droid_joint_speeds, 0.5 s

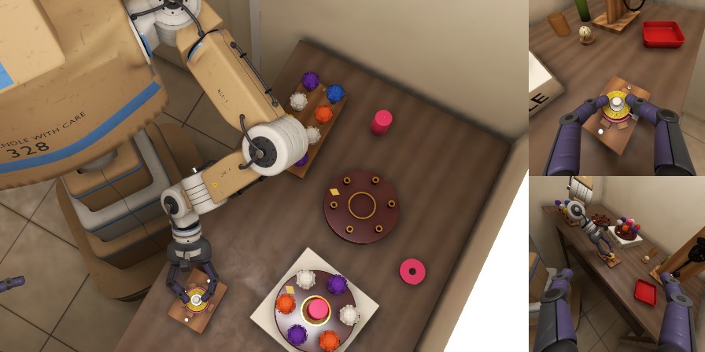R joints 27 63 -4 126 -67 19 147, 361 -211 285, 29 83 -48, 95 -20 23, 126, tips 0 -74 146, 0 74 147. L joints 86 14 -136 110 -6 -63 -141, 439 71 54, 72 -30 -63, -39 -92 0, 23, tips 0 20 146, 0 -19 147. Torso joints 575. Base. Camera 608 156 1422, -24 12 -96, 46 89 0

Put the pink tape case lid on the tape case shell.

[0.00, 0.00, 0.00, 0.00, 0.00, 0.00, 0.00, 0.00, 0.000, 0.000, 0.000, 0.000, 0.000, 0.000, 0.20, 0.31, 0.87, 0.44, -1.64, 0.13, 0.94, 0.48, 0.000, 0.049, 0.000, 0.000, -0.050, 0.000, 0.000, 0.000, 0.000, 0.000]
